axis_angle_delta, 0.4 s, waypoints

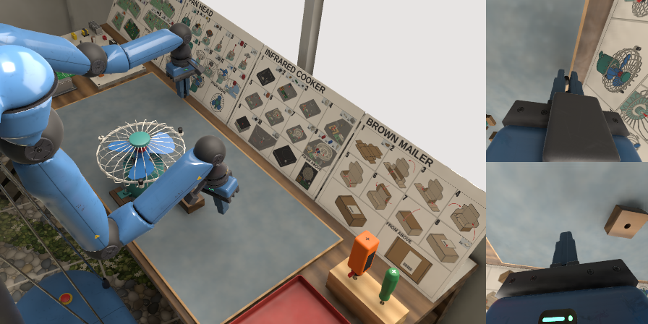R 478 -255 87, 16 -3 -99, -33 94 -8, 0. L 695 267 58, 0 0 -100, 100 0 0, 12. Base. Camera -65 -974 1131, 46 55 -70, 78 -62 3

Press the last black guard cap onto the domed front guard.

right position: 0.0 0.0 9.9; gripper: 0.0
left position: -0.1 0.0 9.8; gripper: 0.0
base: 0.0 0.0 0.0
